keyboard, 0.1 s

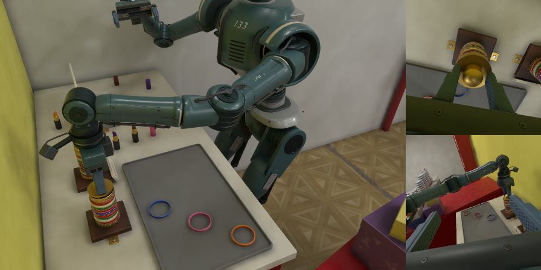R -201 321 1045, 25 7 -97, -97 8 -25, 110. L -245 557 578, 0 100 -1, -43 0 90, 40. Base. Camera 703, 0 59 81, 100 0 0

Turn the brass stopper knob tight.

L> q12
